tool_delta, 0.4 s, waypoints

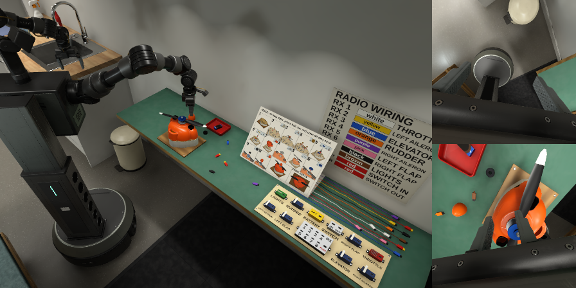R -133 927 1232, 0 100 0, 1 0 -100, 38. L -875 823 1541, 0 100 0, 100 0 9, 110. Base. Camera 1113, 0 69 72, 100 0 0

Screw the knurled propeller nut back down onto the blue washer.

R551481554501501432500 L500500500 B500500500
